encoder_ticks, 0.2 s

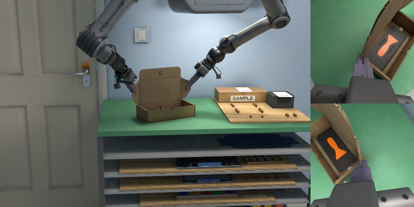R joints 31 54 -73 97 -23 -8 43, 440 -176 1008, 34 56 -76, 87 -50 2, 2. L joints 5 42 -34 98 -40 -19 29, 430 162 1008, 36 -54 -76, -84 -54 -2, 2. Torso joints 709. Base. Camera -1380 852 1442, 88 -40 -25, -41 -91 0
2403,2665,1214,3146,1789,1962,2542,2,2099,2522,1662,3159,1597,1828,2378,2,709,0,0,2048

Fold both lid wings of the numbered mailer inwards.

2311,2668,1231,3218,1942,1821,2587,3,1989,2494,1677,3231,1786,1733,2379,3,709,0,0,2048
